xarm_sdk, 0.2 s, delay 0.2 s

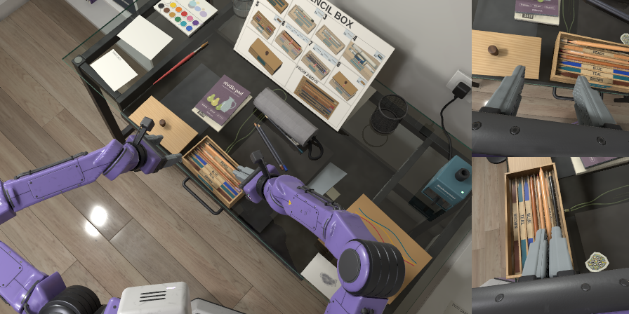R 538 39 830, 33 64 -69, 89 -46 0, 7. L 524 238 879, 57 -30 -76, -46 -89 1, 63. Base. Camera 98 -81 2058, 36 11 -93, 31 -95 1
right.set_servo_cartesian([538.1, 39.0, 829.5, -179.9, -46.5, 62.6])
right.set_gripper_position(61)
left.set_servo_cartesian([523.9, 237.5, 878.9, 179.6, -40.2, -27.3])
left.set_gripper_position(573)
base.move(0.0, 0.0, 0.0)

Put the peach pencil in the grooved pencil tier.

right.set_servo_cartesian([542.5, 48.2, 808.7, -179.9, -46.4, 61.8])
right.set_gripper_position(4)
base.move(0.1, 0.0, 0.0)
